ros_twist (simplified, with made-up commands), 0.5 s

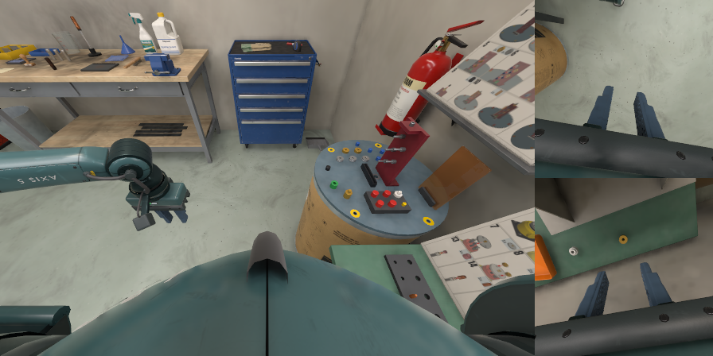R 116 -771 235, 0 0 -100, 100 -9 0, 44. L 341 243 159, 0 0 -100, -1 100 0, 30. Base. Head 0 49. Camera 107 0 586, 66 0 -75, 0 -100 0

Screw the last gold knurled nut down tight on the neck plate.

right_twist: {linear: {x: -0.003, y: -0.004, z: -0.188}, angular: {x: 0.00, y: 0.00, z: 0.00}}
right_gripper: {position: 0.044}
left_twist: {linear: {x: 0.000, y: 0.000, z: 0.000}, angular: {x: 0.00, y: 0.00, z: 0.00}}
left_gripper: {position: 0.030}
cmd_vel: {linear: {x: 0.000, y: 0.000}, angular: {z: 0.000}}
head: {pan: 0.00, tilt: 0.00}
